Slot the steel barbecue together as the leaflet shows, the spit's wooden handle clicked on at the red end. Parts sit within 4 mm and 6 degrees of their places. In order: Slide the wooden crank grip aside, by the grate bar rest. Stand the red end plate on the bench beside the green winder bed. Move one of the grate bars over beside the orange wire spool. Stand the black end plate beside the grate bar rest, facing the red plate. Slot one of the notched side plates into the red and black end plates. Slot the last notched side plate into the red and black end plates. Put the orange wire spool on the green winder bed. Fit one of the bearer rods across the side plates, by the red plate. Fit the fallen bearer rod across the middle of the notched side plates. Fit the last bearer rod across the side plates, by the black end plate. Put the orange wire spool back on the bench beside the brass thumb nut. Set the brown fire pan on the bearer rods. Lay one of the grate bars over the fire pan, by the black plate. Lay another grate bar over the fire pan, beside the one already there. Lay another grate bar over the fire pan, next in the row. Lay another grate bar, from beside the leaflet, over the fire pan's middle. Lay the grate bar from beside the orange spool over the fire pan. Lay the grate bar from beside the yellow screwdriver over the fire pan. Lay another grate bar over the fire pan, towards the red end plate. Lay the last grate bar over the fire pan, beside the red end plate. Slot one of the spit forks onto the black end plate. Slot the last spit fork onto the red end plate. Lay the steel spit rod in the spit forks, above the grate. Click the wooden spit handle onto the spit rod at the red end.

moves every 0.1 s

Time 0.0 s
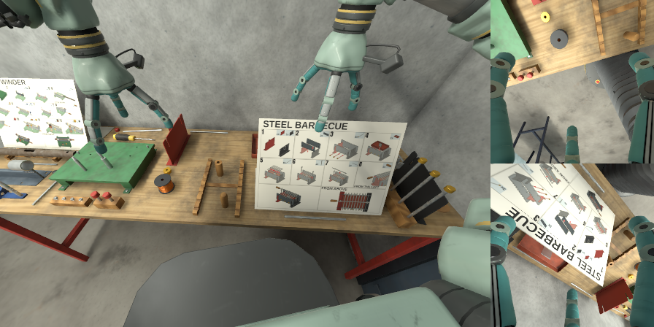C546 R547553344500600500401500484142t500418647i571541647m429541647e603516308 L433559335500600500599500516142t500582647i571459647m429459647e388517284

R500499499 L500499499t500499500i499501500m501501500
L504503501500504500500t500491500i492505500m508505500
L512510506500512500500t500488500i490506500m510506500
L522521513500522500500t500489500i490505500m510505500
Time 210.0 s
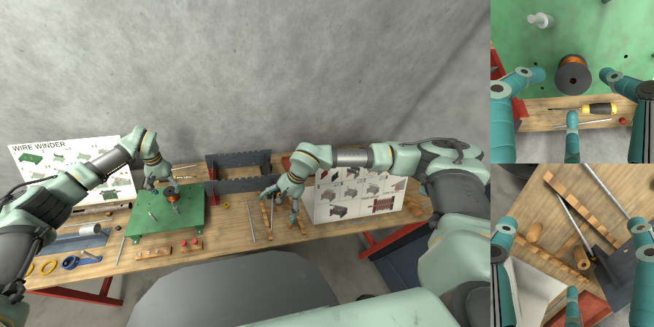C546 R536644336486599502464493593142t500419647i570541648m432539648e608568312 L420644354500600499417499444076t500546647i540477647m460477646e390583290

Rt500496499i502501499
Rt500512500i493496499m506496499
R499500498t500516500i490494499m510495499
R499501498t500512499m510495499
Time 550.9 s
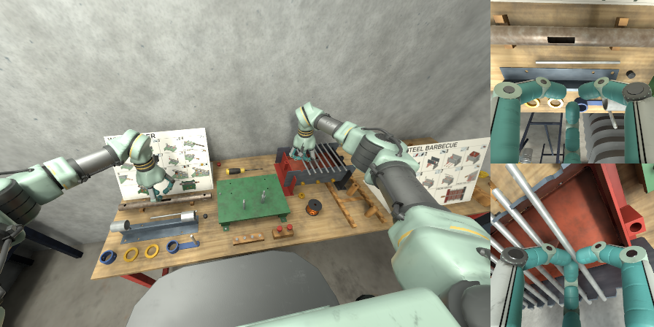C546 R569643393517598502440509580005t500490631i512506632m494502632e583574325 L418644343502599489577505564018t500517633i515492632m485492632e383573288

hold
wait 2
Rt500501499m503500498
Rt500498500i498500499m499502499
Rt500495501i501501500m494505500
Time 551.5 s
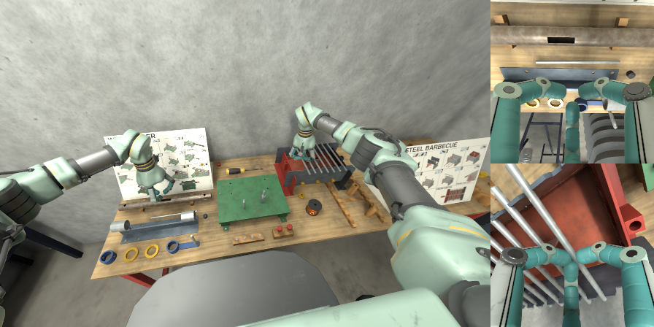C546 R569643393517598502440509580005t500489631i512507632m493502632e583574325 L418644343502599489577505564018t500517633i515492632m485492632e383573288

Rt500494501i502502500m492506501
Rm493506501
Rm496503501
R500496498 L501505498
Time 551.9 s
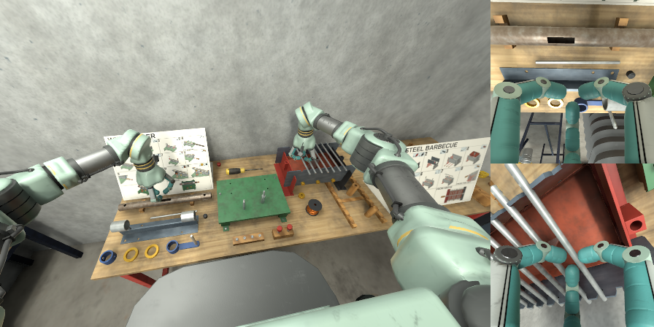C546 R569643393517598502440509580017t500484632i514508632m486508632e583574325 L418644343502599489577505564018t500517633i515492632m485492632e383573288

R500493498 L502515496501500500500
R500488498 L504530494
R500485498 L505542493502500501500
R500482498 L505547493502501501500
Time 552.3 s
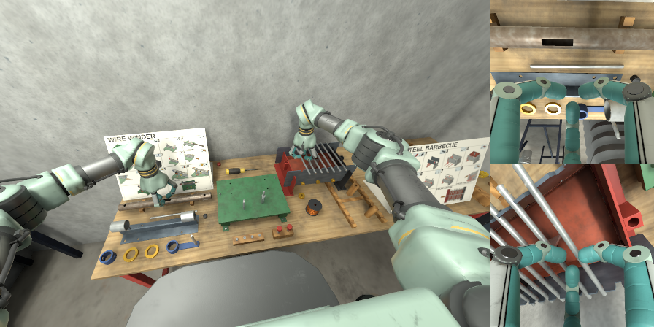C546 R569640393517598502440509580018t500484632i514508632m485508633e583572325 L419653342502600490577505564018t500517633i515492632m485492632e384578287

R500479498 L504544494
R500482498 L502537495
R500488498 L501532495501500500500
L500526496
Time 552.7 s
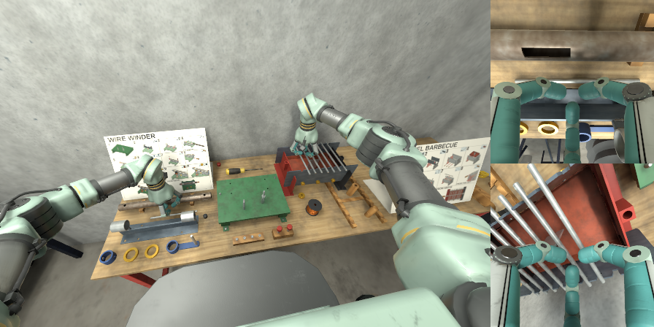C546 R569635393517598503440508580018t500484632i514508632m485508633e585569325 L420667340501600491577505563018t500517633i515492632m485492632e387586286

L501520497
L501515498
L500513498
L500511497
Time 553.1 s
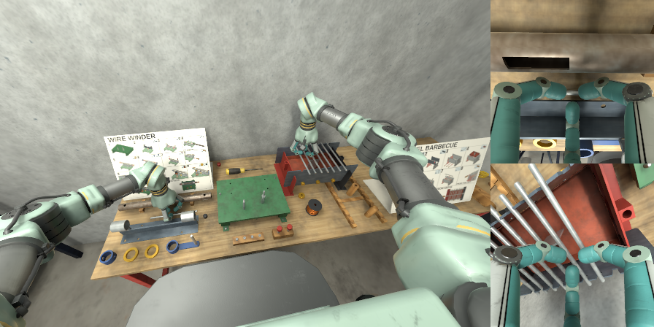C546 R569634393517598502440509580018t500484632i514508632m485508633e585569325 L420674340501600492577504563018t500517633i515492632m485492632e389590285

L500509497
L500506498
hold
hold
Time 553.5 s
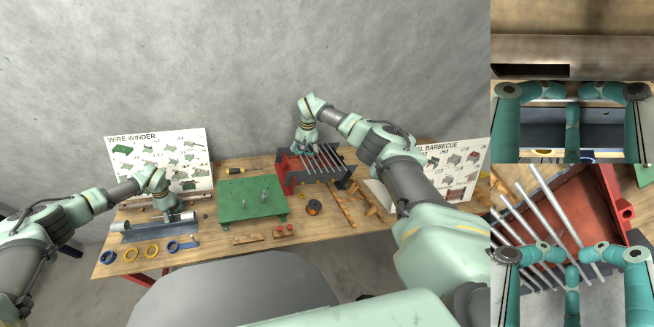C546 R569634393517598502440508580018t500484632i514508632m485508633e584569325 L420677340501600492577504563018t500517632i515492632m485492632e390592285

Lm500499500
hold
Li500499501
Lt500495500i496502500m504502500
hold
L500501497i496502500
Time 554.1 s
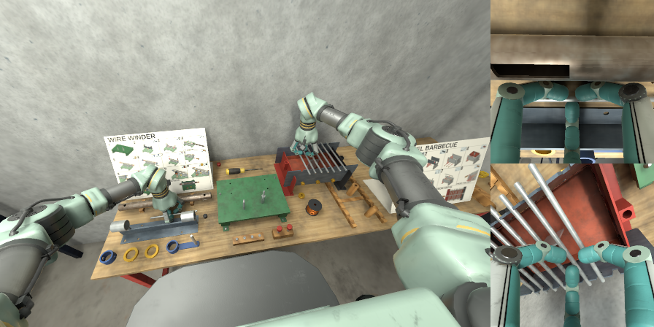C546 R569635393517598502440509580018t500484632i514508632m485508633e584569325 L420677340501600492577504563011t500512632i512493632m488493632e390592285

Lt500496500i496502500m499500500
Li496502501
Lt500496501
Lt500496501i496502501
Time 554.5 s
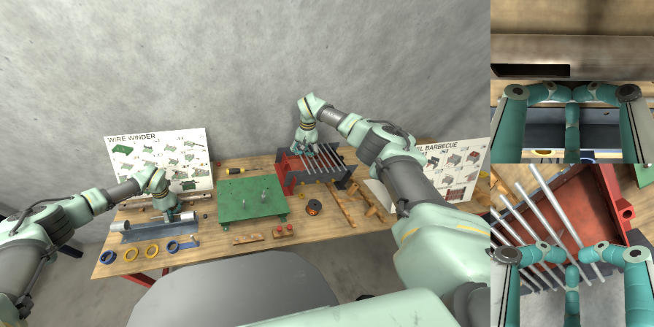C546 R569634393517598502440508580018t500484632i514508632m485508633e584569326 L420677340501600492577504563007t500509632i508495632m486492633e389592285

Lt500496500i496502500
Lt500499500i499500500
Lt500496496i494504494m508504495
Lt500498497i496503496m506503496
Lt500497498i495503497m506503497
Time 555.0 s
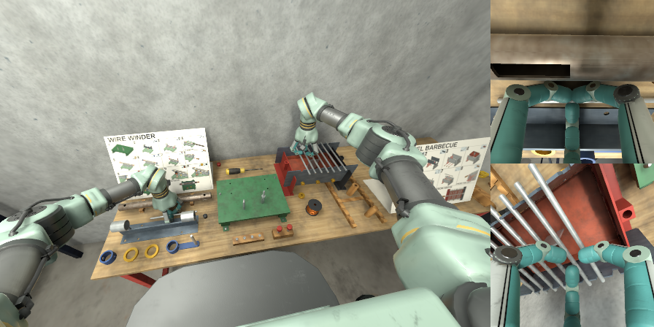C546 R569634393517598502440508580018t500484632i514508632m485508633e584569326 L420677340501600492577504563005t500508632i507496632m487493632e389592285

hold
L501500498
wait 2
L500497498
L500492499
L500483500
L500475501
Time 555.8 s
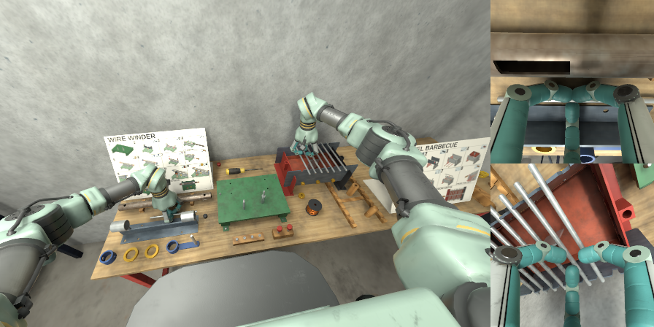C546 R569635393517598502440509580018t500484632i514508632m485508633e584569325 L420675340501600492577504563004t500508633i507496633m487493632e389591285

L500470501
L499469501500498500500
L496465501499489500500
L492462500499479499500
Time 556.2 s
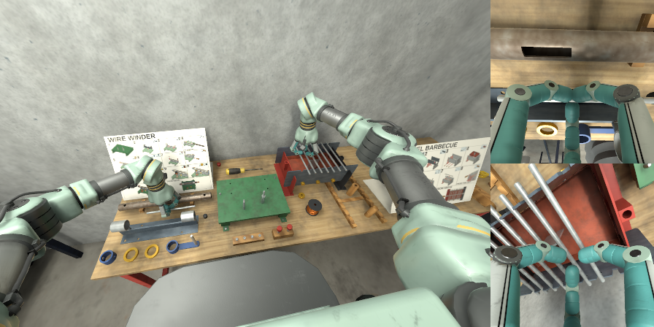C546 R569634393517598502440508580018t500484632i514508632m485508633e585569325 L419665341501600492575504566004t500508633i507496633m487493632e386585286

L489460500498469499500
L488461499498464499500t500496497i494503496m506503497e490489495
L488462500497462499500t500495497i493503495m507504496e492491495
L487463500498462499500
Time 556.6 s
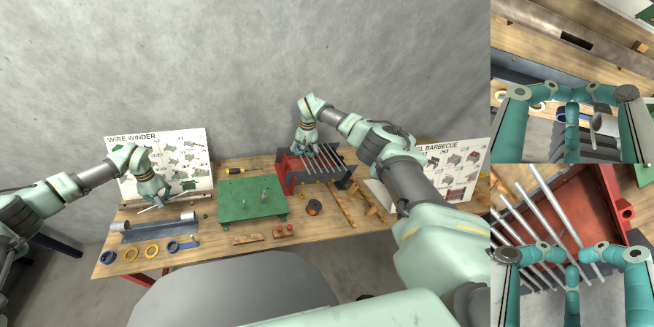C546 R569634393517598502440509580018t500484632i514508632m485508633e585569325 L416652341506599491543505590004t500508633i507496633m487493632e381580283

L486466502498462499500t500494496i492504494m508505495
L487469503498462499500
L487474506498461499500t500493495i491505493m509505494
L486478509498461498500i490505492m510506493
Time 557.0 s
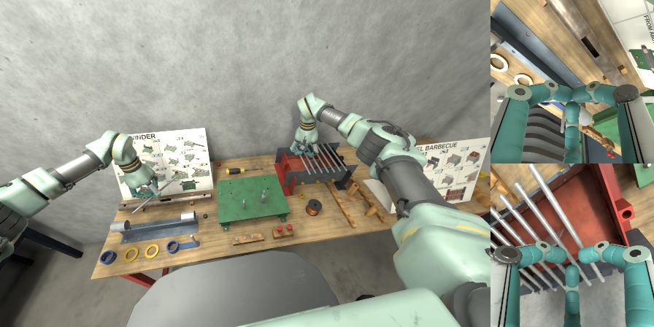C546 R569635393517598502440509580018t500484632i514508632m485508633e585569325 L411641342511599493498507600004t500508633i507496633m487493632e378577280

L486481511498462498500t500492494i489506491m511506492
L486483511499463498500
L488485509499468499500t500491493i489506490m512507491
L490488507500474499500i488506490m513508491
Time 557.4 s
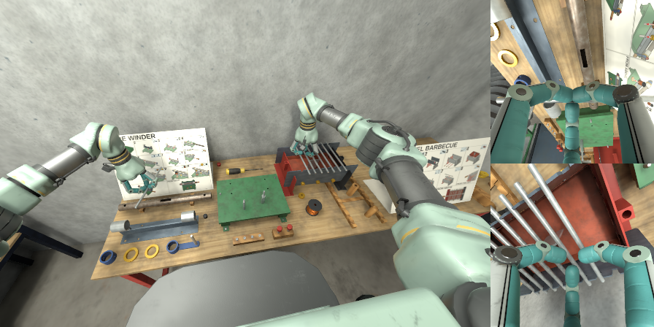C546 R569635393517598502440509580018t500484632i514508632m485508633e585569325 L406635347516599497454510588003t500507633i506497632m487493632e377576279

L495492503500485499500t500490492i487506489m514508490
L498496501500493500500i487507489
Lt500489492i486507488m515509489
Lm515509488
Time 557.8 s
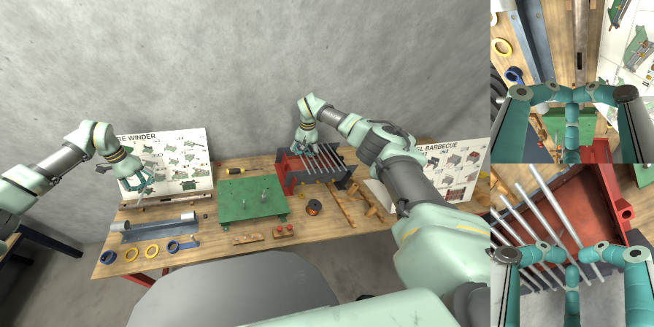C546 R569635393517598502440509580018t500484632i514508632m485508633e585569325 L405634348517599499443510581003t500507632i506498632m487493632e377576279

Lt500488491i485507487m516509488
Li485508486m517510487
Lt500488490i484508485m517510486
L501498498t500487490m518511486
Lt500487489i483509484m518511485
L501498498t500486489i483509483m519511484
Lt500486488i482510482
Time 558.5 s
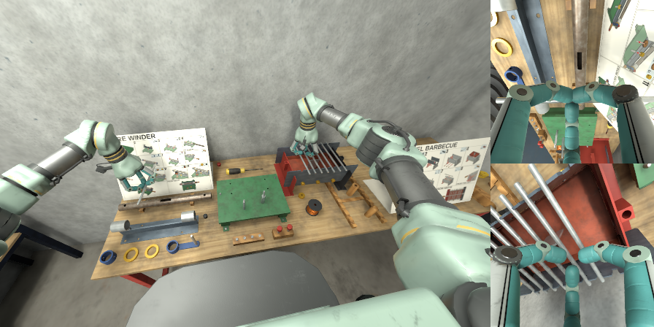C546 R569635393517598502440509580018t500484632i514508632m485508633e585569325 L405634348517599499443510581002t500507632i506498632m488492632e377576279

Lm520512483
Lt500485487i481510481m521513482
Li480510480
Lm521513481 B500498500
